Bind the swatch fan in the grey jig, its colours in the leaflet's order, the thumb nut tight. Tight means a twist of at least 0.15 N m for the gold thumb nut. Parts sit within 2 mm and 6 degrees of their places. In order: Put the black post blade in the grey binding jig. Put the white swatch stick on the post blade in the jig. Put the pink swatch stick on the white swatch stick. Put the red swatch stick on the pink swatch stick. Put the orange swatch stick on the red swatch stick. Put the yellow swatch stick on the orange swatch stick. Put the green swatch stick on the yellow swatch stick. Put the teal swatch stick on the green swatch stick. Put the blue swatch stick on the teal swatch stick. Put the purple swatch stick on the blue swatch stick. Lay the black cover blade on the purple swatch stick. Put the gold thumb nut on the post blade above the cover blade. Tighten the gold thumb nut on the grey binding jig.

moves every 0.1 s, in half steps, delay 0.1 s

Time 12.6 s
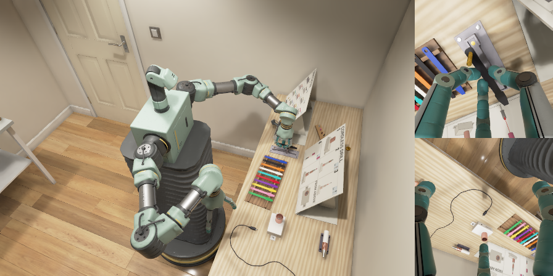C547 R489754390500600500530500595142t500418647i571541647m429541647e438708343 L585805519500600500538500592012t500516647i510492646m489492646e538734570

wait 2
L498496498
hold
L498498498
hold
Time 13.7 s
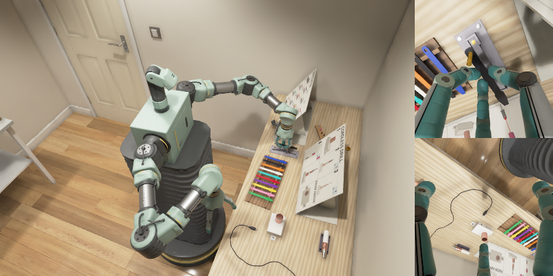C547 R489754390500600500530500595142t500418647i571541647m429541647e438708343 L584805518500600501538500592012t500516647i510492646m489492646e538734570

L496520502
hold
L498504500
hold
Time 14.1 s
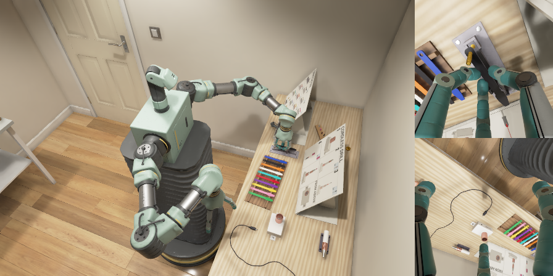C547 R489754390500600500530500595142t500418647i571541647m429541647e438708343 L584809519500600501538500592012t500516647i510492646m489492646e537736570

hold
hold
L498506502498502500500
L496514500498504500500
L496520502
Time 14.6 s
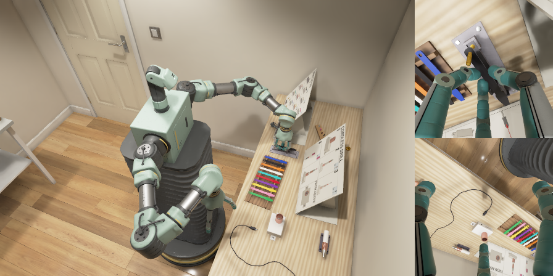C547 R489754390500600500530500595142t500418647i571541647m429541647e438708343 L584809519500600500539500592012t500516647i510492646m490492646e537737570

L498522500
L498518500
L498510500
L498504502
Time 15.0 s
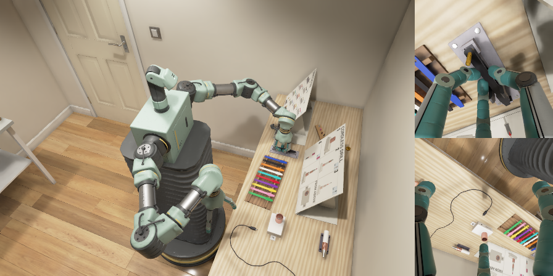C547 R489754390500600500530500595142t500418647i571541647m429541647e438708343 L584814519499600500540500592012t500516647i509492646m490492646e537739569

L496502502
hold
L496500502
hold
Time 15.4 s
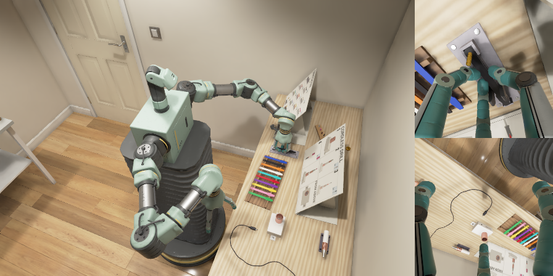C547 R489754390500600500530500595142t500418647i571541647m429541647e438708343 L584814519500600500540500592012t500516647i509492646m490492646e537739569

hold
Lt500497498i499503499m501501499
Lt500501500i500500501m501500500
Lt500502500i501499500m499499500
Lt500502500i503498500m497499500
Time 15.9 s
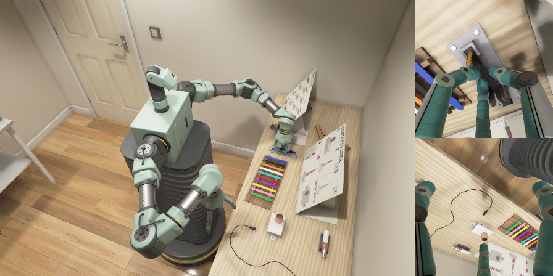C547 R489754390500600500530500595142t500418647i571541647m429541647e438708343 L584815519500600500540500592013t500517647i510491646m490492646e537740570

Lt500503500i504498500m496498500
Lt500505499i506498500m494497500
Lt500503500i506499501m495498501
Lm496499501
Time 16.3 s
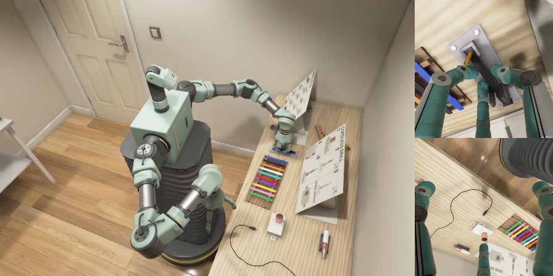C547 R489754390500600500530500595142t500418647i571541647m429541647e438708343 L584815519500600500540500592022t500522647i514490646m485490646e537740570

Lt500499500m497500501
Li502500500
Lt500500499
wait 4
L498482500
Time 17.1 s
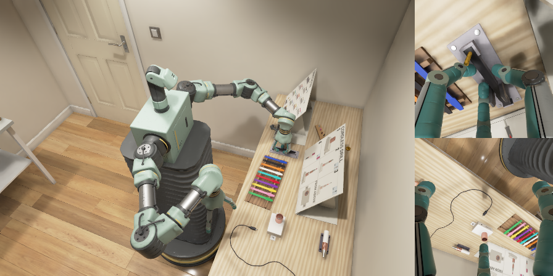C547 R489754390500600500530500595142t500418647i571541647m429541647e438708343 L584815519500600500540500592027t500522646i518489647m482489647e537740570

L496462500
L494432496
L489416489
L471430458500502500500
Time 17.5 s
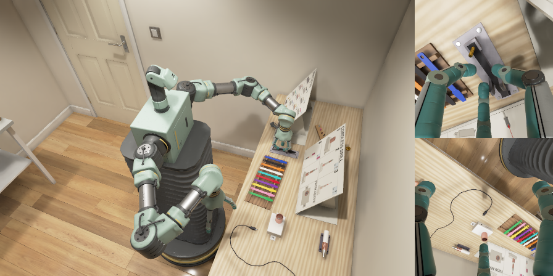C547 R489754390500600500530500595142t500418647i571541647m429541647e438708343 L583807519500600500540500592027t500522646i518489647m482489647e537737571

L451460429
L435488406500504500500
L431500398500504500500
L429506397500504500500
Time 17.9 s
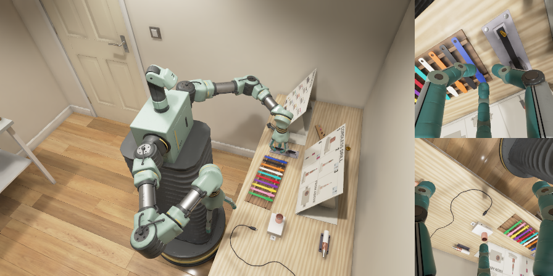C547 R488754390500600500530500595142t500418647i571541647m429541647e438708343 L575800506500600500541500591027t500522646i518489647m482489647e539733568

L429510401500504500500
L434520408
L442532420
L460540445
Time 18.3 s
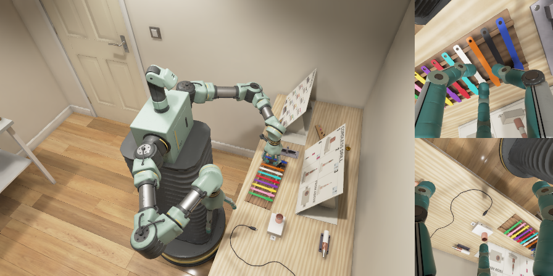C547 R488754390500600500530500595142t500418647i571541647m429541647e438708343 L562804487500600500543500590027t500522646i518489647m482489647e542738554

L478542471
L493528490
hold
L498500502500502500500
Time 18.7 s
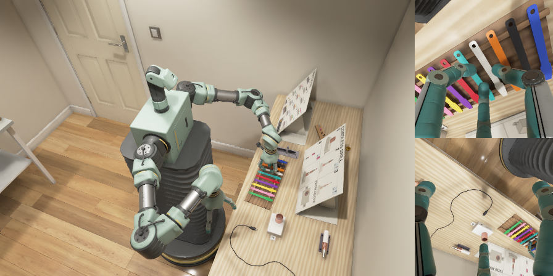C547 R489754390500600500530500595142t500418647i571541647m429541647e438708343 L559810482500600500543500590027t500522646i518489647m482489647e541742550

hold
hold
L498508502m501500500
L498518504t500497499i495503498m505503498
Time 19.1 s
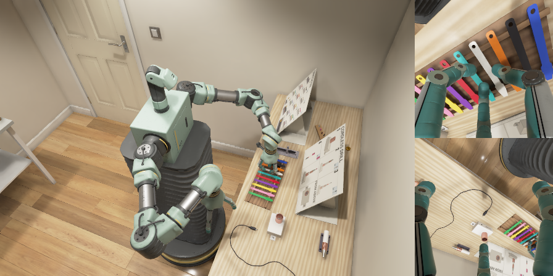C547 R488754390500600500530500595142t500418647i571541647m429541647e438708343 L559810483500600500544500590027t500522646i518489647m482489647e541742550

L498520504t500498500i499501500m501501500
L498514504t500497499i496502498m504503498
Lt500501501i501499501m499499501
L500502504t500500501m498499501
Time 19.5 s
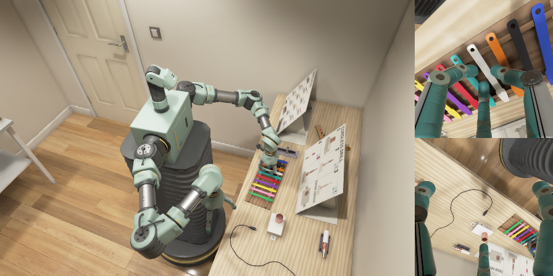C547 R488754390500600500530500595142t500418647i571541647m429541647e438708343 L559814483500600500544500590021t500520646i516491645m485491645e541744550

L502498506i502499501
L503498508
L498500506
L496502500
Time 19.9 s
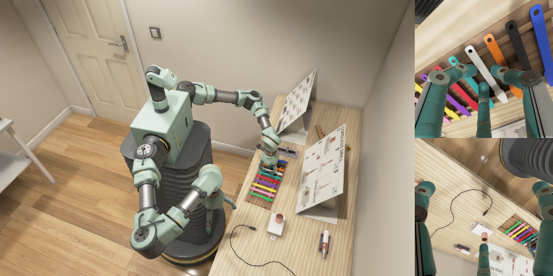C547 R488754390500600500530500595142t500418647i571541647m429541647e438708343 L560814484500600500544500590024t500520647i517490646m483490647e540744550

L496504498
L498504500
hold
L498500502
